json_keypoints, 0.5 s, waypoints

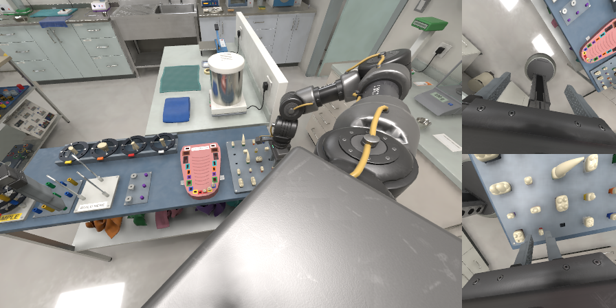R 276 -521 84, 0 0 -100, 79 -62 0, 25. L 369 112 463, 0 0 -100, 0 -100 0, 110. Base. Head -47 52. Camera 100 -55 717, 43 -45 -78, -73 -69 0
{"right": {"points": [275.9, -520.9, 203.8, 258.2, -507.0, 83.8, 293.4, -534.6, 83.7]}, "left": {"points": [368.8, 112.3, 583.3, 369.0, 47.2, 463.3, 368.9, 177.2, 463.2]}, "base": [0.0, 0.0, 0.000], "head": [-0.813, 0.901]}

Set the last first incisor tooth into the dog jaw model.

{"right": {"points": [272.8, -529.4, 157.5, 255.2, -515.9, 37.4, 290.4, -543.6, 37.5]}, "left": {"points": [370.8, 112.3, 582.7, 370.9, 47.3, 462.7, 370.7, 177.3, 462.7]}, "base": [0.1, 0.0, 0.000]}
